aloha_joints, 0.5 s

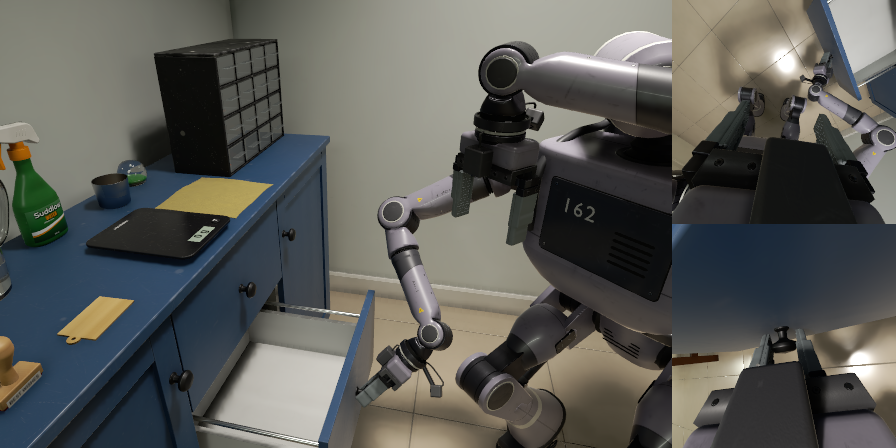R joints 58 36 -112 96 6 -73 153, 467 -238 420, 67 -26 -70, -65 -65 -39, 34. L joints 134 -3 -104 64 -44 97 -116, 402 -33 919, 0 0 -100, 0 -100 0, 94. Torso joints 94. Camera 885 365 1210, -45 -77 -45, -86 51 -2
[2.343, -0.050, -1.809, 1.113, -0.766, 1.697, -2.023, 1.00, 1.011, 0.623, -1.948, 1.684, 0.100, -1.270, 2.664, 0.36, 0.094]

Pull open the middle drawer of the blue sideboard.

[2.342, -0.051, -1.810, 1.110, -0.767, 1.697, -2.024, 1.00, 0.963, 0.570, -1.938, 1.754, 0.089, -1.391, 2.690, 0.62, 0.093]
